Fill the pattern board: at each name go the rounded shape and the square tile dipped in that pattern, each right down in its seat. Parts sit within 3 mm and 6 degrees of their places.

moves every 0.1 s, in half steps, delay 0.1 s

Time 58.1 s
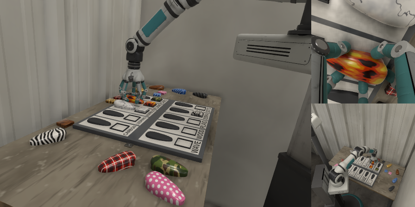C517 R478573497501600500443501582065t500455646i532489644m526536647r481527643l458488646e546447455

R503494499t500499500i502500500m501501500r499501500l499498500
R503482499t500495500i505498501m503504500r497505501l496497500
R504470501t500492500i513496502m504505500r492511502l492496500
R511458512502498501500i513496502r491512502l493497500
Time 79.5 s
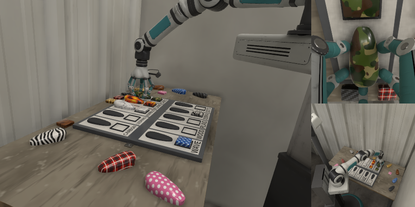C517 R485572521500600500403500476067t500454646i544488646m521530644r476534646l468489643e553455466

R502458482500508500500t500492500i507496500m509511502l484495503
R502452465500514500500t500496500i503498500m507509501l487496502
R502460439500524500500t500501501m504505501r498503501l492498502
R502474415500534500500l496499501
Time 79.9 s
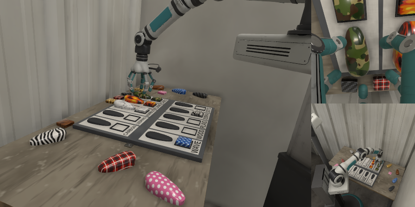C517 R485563513500600500401500487089t500446646i551484646m530541646r469542646l452484646e553442462

R501486390500544500500
R501494376500550500500
R501498369500554500500
R501498366498556499500
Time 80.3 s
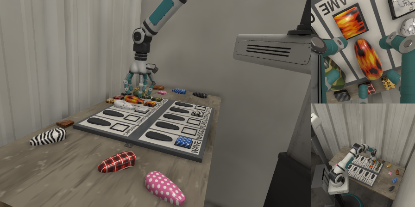C517 R485562491500600501401500517089t500447647i551484646m531543647r469543647l450484647e551431454

R502498364497556501500
R503498365499556502500
R502496367500556500500
R501496366498554499500
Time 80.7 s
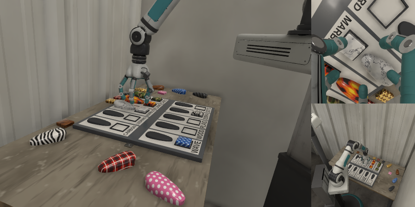C517 R485562462500600501417499556089t500447647i551484646m531543647r469543647l450484647e548422440

R501498366498554499500
R502498364499556502500
R502498364499556502500
R501498366498556499500
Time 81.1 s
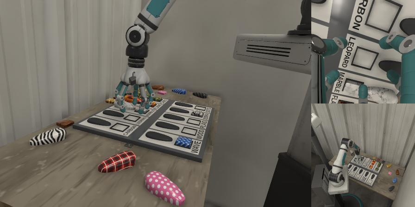C517 R484561430500600501451499587089t500447647i551484646m531543647r469543647l450484647e546417421

R501498366498556499500
R502498367499556502500
R502498367499556502500
R501500369499556502500
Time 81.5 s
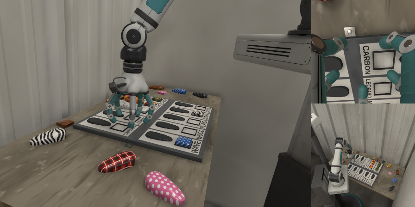C517 R484562404500600501485499599089t500447647i551484646m531543647r469543647l450484647e545417409

R499510375498552499500
R502522386498548499500
R502532407499540502500
R502540432499530502500
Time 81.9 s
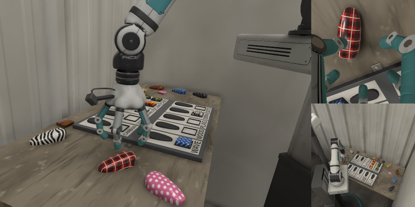C517 R484565378500600501523499597089t500447647i551484646m531543647r469543647l450484647e545420394

R502544461497518501500
R501542481497508501500
R501532496
R503522499500500500500
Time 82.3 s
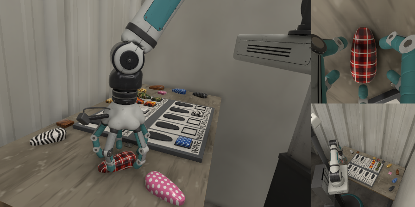C517 R484574370500600500534500594089t500447647i551484646m531543647r469543647l450484647e542429387

R502510501
hold
hold
hold
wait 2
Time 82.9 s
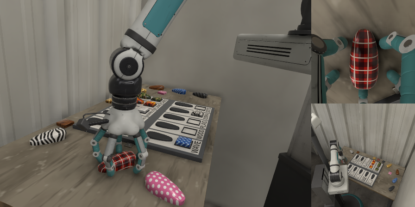C517 R484577370500600500534500594089t500447647i551484646m531543647r469543647l450484647e542431387

R502500504
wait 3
Rt500504500i497501500m498497500r502497500l503501500
Rt500507500i493502500m496494500r504494500l507502500
Rt500510500i491503501m494492500r506492500l510503500
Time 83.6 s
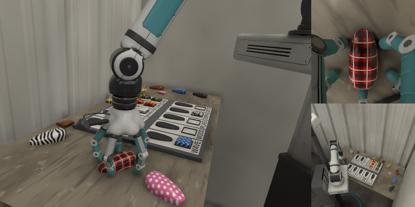C517 R484577370500600500534500594087t500449647i549484646m530542647r470542647l451484647e541431387

Rt500511500i489503501m493491500r507490500l511504500
Rt500506500i490503500m496495500r504494500l505502500
Rt500500499i500499500m497496500r500500499l505502500
Rt500504498i496501498r503496498l502501499
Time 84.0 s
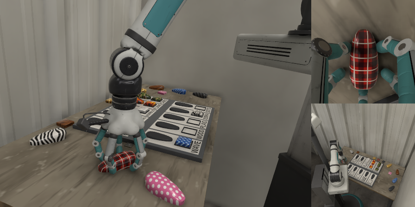C517 R484577370500600500534500594070t500457648i543487648m524533647r474536648l461488647e542431387

Rt500509498i490502497m496494498r507491497l508502498
Rt500514497i483505496m493489496r511486496l513504496
Rt500514496i481504495m492489495r512484495l514504495
R501490503l509503496
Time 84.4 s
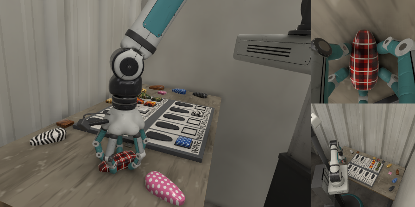C517 R484577370500600500534500594063t500459647i542489647m520527645r474536647l470490644e541431387

R501478503r512484494l505502498
R506464509500494500500m495494497r511485495
R513452521500486500500i482502495
R518452538500472500500
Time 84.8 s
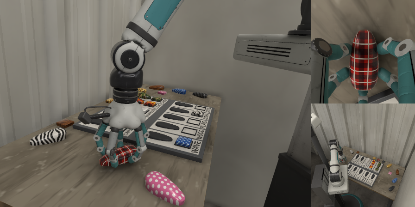C517 R484572371500600500531500595063t500459647i542489647m520527645r474535647l471490644e543428388

R526464558500458500500
R537480578500442500500
R545490595500430500500
R550496605500422500500i482501495r512485495l505503498
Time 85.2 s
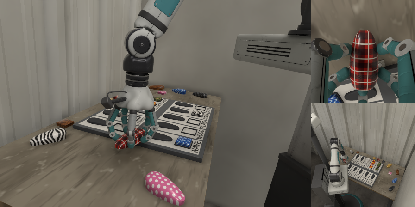C517 R492565388500600500488500599063t500459647i542489647m520527645r474535647l471490644e547416397

R552498609500418500500
R553500608501418498500
R553498605501420498500
R551498604500420500500
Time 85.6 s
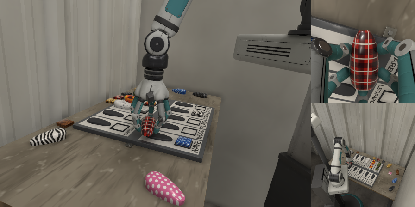C517 R502565408500600500440500580063t500459647i542489647m520527645r474535647l471491644e548412408

R549498603502420501500i481500495
R549500603502422501500
R549498600501422498500
R548498597501424498500
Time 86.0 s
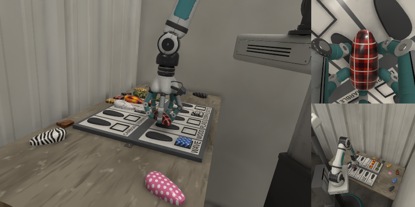C517 R513565433500600499404500527063t500459647i542488647m520527645r474535647l471491644e552408425

R545498590502430501500
R540502580502438501500
R531510562501450498500
R522516543501464498500
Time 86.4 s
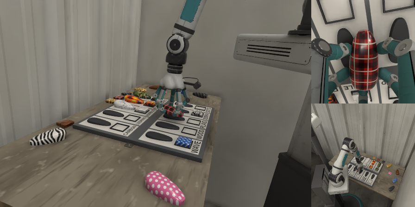C517 R522566451500600499402500481063t500459647i542488647m520527645r474535647l471491644e556408437

R513518523503480499500i481499495m494494497r512486495l504504498
R506514509502492501500
R504508501
hold
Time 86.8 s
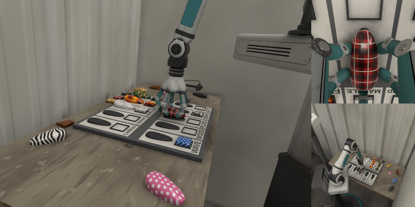C517 R523570454500600500404500472063t500459647i542488647m520527645r475536647l471491644e555411440

hold
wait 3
R502498497
hold
hold
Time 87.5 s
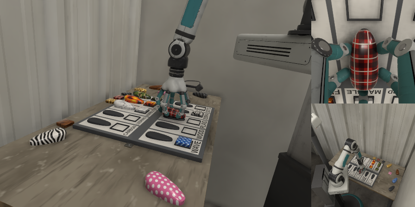C517 R523570454500600500404500472063t500459647i542488647m520527645r475536647l471491644e555411440

hold
R504502498
R507508497
R506510499
R503508499
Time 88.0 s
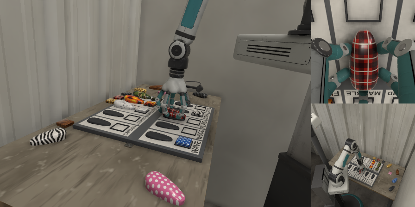C517 R524571454500600500404500472063t500459647i542488647m520527645r475536647l471491644e555412440

R503506499i481498495m493495497
R503506499
hold
hold
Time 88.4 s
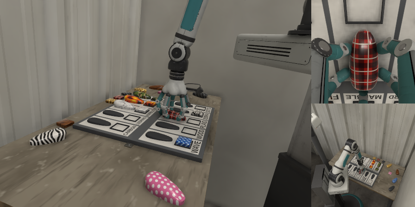C517 R524573454500600500404500472063t500459647i542488647m520527645r475536647l471491644e554413441

hold
Rt500509498i486501497m495496498r509489497l504502499
R501500498t500503499i495499499m498499499r503496499l501501499
Rt500499500i500499500m500501500r500501500l499500500
R503498499i501500500r500501500
Rm500501500r500501500l499500500
R503494499t500499500i500499500m501501500r500501500l499500500
R503484499t500497500i502498500m502503500r498502500l497499500
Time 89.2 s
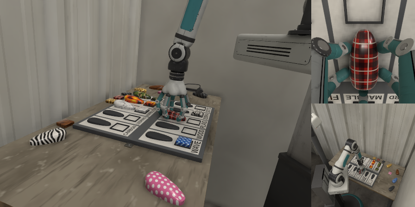C517 R524573454500600500404500472066t500457647i544488647m521528645r474537647l469490644e554413441

R504470501500502500500t500493500i506496500m506508501r496506500l490497501
R509458508500510500500t500489500i510495500m508512502r494507500l484495502
R514452522500522500500t500492500i507497500m508511501r495506500l485495502
R522462539500538500500t500496500i503498500r498503500l489496502
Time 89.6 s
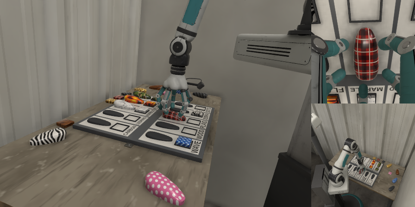C517 R525565456500600500402500480086t500447647i552484647m528539646r469543647l456486646e559407440

R530476556500552500500i499500500r500500499l494498501
R539490572500566500500t500501500i498500500r501498500
R544496582500576500500
R547498589500582500500
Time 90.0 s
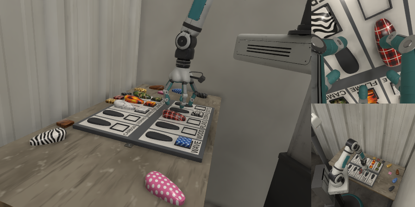C517 R531562468500600500402500520089t500447647i551484647m530542646r469543647l451484647e564405446

R547498589501584498500
R549498588501584498500
R548498587500582500500
R548498587502582501500
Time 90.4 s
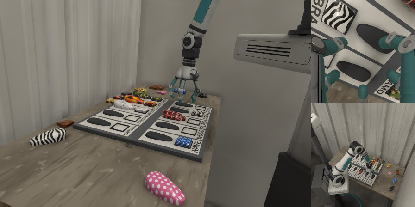C517 R543562490500600499438501579089t500448647i550484647m530542646r469542647l451484647e573407460

R548498587503582499500
R547498589501584498500
R548498587500584500500
R549498588500582500500
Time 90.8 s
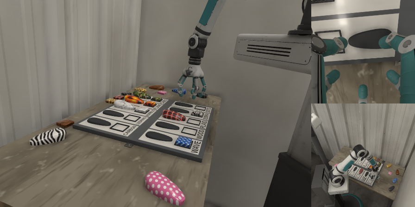C517 R551562507500600499488501599089t500448647i550484647m530542646r469542647l451484647e579409467

R549498588501582498500
R548498587501584498500
R547498589503584499500
R547498589502584501500
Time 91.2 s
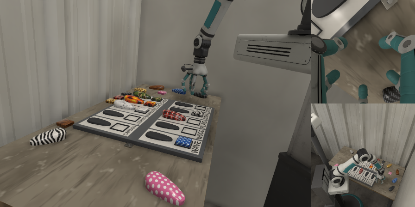C517 R562562529500600500555500583089t500448647i550484647m530542646r469542647l451484647e588415478

R548498587502582501500
R548498587501582498500
R548500587501582498500
R545508583500580500500
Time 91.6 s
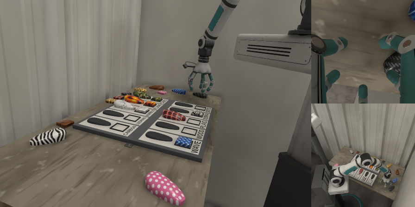C517 R572562549500600500594500535089t500448647i550484647m530542646r469542647l451484647e595423485

R541518575502572501500
R534532561503558499500
R526540544501544498500
R516544527500528500500
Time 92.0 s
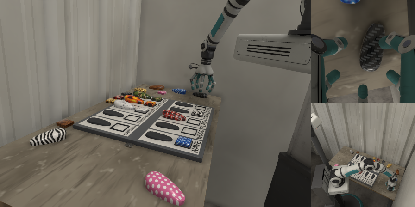C517 R580569563500600499600500491089t500448647i550484647m530542646r469542647l451484647e599435492

R510542514502514501500
R505534503502506501500
R503522499
R501510498
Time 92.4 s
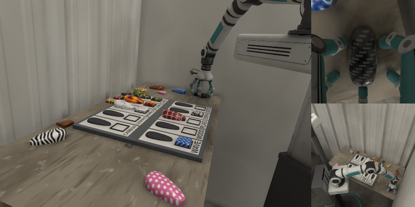C517 R581576565500600499599500484089t500448647i550484647m530542646r469542647l451484647e600442494

hold
hold
Rt500502500i498501500m499499501r501499500l502500500
Rt500506500i495502500m497496501r503496500l505501500
Rt500509500i492503500m495493501r505493500l509503500
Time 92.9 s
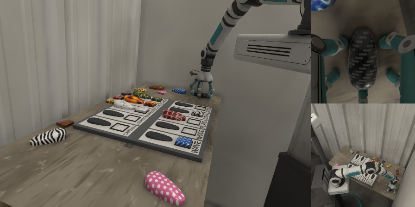C517 R581577565500600500599500484088t500448647i550484647m530542646r469542647l451484647e599443494

Rt500511500i489503500m494491500r507491500l511504500
Rt500506500i489503500m493491500r507490500l510503500
Rt500501500i499500500m496495500r501499500l505502500
Rt500503499i497500499m499499499r502498499
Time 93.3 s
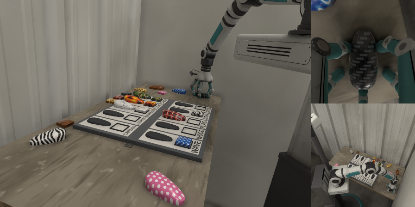C517 R581577565500600500599500484070t500456647i543487648m524533647r474536648l462488647e599443494

Rt500508498i492502497m497496498r505493497l506502498
Rt500512497i485504496m494491496r509488496l511503496
Rt500514496i482505495m491488495r511484495l514504495
R501496498r511484494
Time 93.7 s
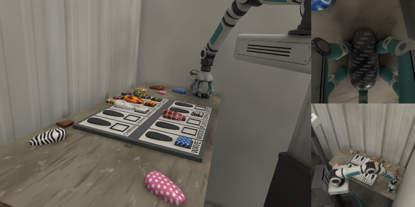C517 R581577565500600500599500484064t500459647i542488646m520527645r474536647l469490645e599443494

R501484498i483502495m495494497l507503497
R499470497500498500500
R492452487500490500500i483501495r511486495l506504497
R479442474500482500500
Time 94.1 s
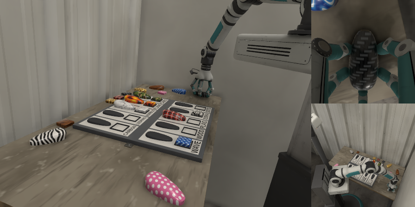C517 R580574565500600500599500484062t500459647i541489646m519526644r474535646l470490644e599440493

R462448456500470500500
R447462438500456500500
R430480422500442500500i483500495r511486495l505504498
R418492410500434500500
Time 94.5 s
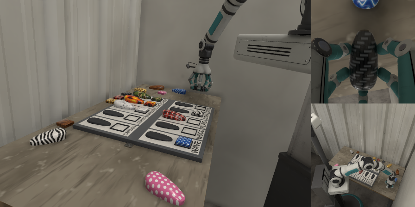C517 R570563554500600500599500512062t500459647i541489646m519526644r474535647l470490644e593426486

R414498402500430500500
R412498401500428500500
R412498401499428502500i482499495
R414498402497428501500
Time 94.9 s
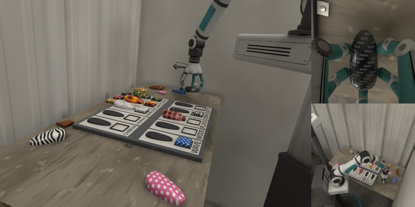C517 R551563533500600501579499561062t500459647i541489646m519526644r474536647l470490644e581419477

R414498402498428499500
R412498401499428502500
R412496401499428502500
R412496401499428502500
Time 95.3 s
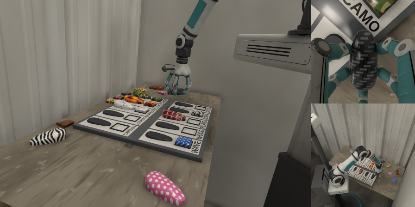C517 R534563514500600500542500591062t500459647i541488646m519526644r474536647l470490644e572417469

R412498401499428502500
R412498401499428502500i482498495m494495498
R411498402500428500500
R414498402500428500500
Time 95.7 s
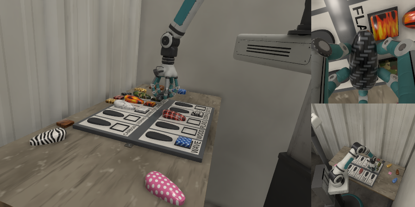C517 R512563490500600500482500598062t500459647i541488646m519526644r474536647l470490644e558417454

R414498402499428502500
R412498401499428502500
R411496402499428502500
R412498401498426499500
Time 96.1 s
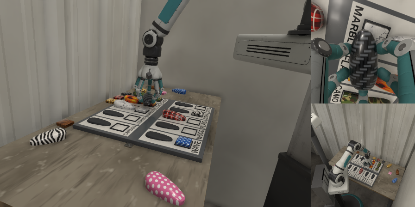C517 R495563472500600501439500579062t500459647i541488646m519526645r474536647l470490644e551420444

R412498401500426500500i482497495l505505498
R412498401499428502500
R414496402499428502500
R416498403499430502500
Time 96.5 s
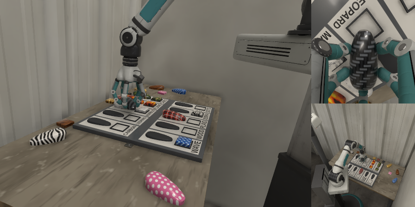C517 R475563451501600500406500535062t500459647i541488646m519526645r474536647l470491644e543426432

R422500412499436502500
R433502424499444502500
R448512441499456502500
R464524457499468502500
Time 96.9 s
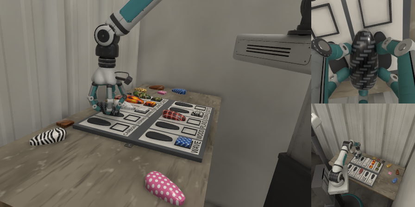C517 R456564430500600500401500483062t500459647i541488646m519526645r474536647l470491644e536440420

R482526476500482500500
R494520491i481496495m493496497
R499510497499498502500
hold
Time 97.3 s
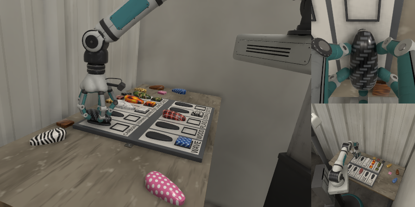C517 R452569426501600500404501472062t500459647i541488646m519526645r474536647l470491644e534446418

R503498499
hold
R504498501
R506502502
R508506503
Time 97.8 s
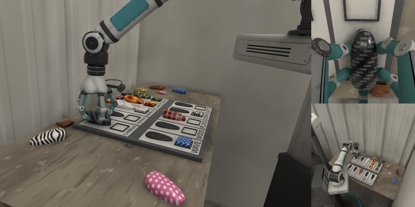C517 R452570426500600500404500471062t500459647i541488646m519526644r474536647l470491644e534446418

R506510502
R502510501
R502506501
R503504499
